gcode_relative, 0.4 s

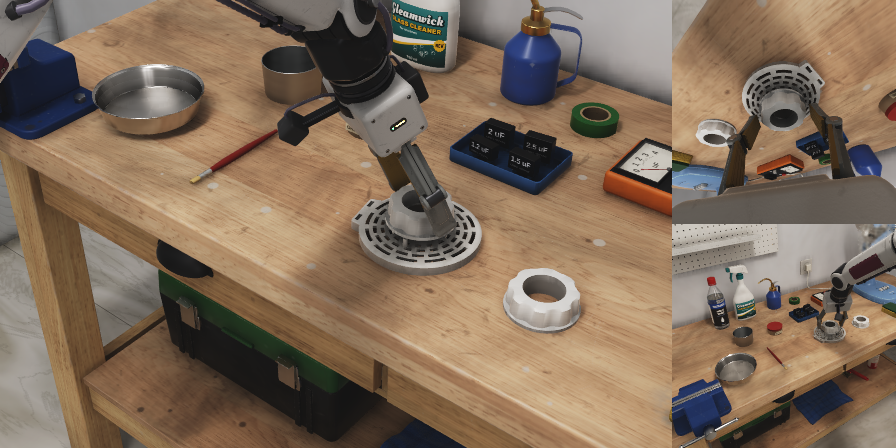R 737 -28 56, 36 -16 -92, 42 91 0, 86. Camera -15 -525 685, 62 51 -60, 63 -78 0

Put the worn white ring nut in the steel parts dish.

G91 G1 X0.0 Y0.1 Z0.0 A0.0 B0.0 C0.0 S45.6
